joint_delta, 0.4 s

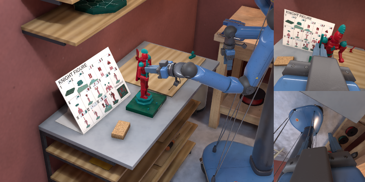R joints -1 -50 144 0 -98 0, 133 -216 930, -7 -1 -100, 0 -100 1, 60. L joints 4 10 108 45 -55 -38, 657 128 1134, 81 -52 -25, -53 -85 4, 5. Torso joints 765. Base. Camera 847 1809 2170, -7 -82 -57, -100 8 1

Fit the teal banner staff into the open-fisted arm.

L499496493505508491495 B500500500
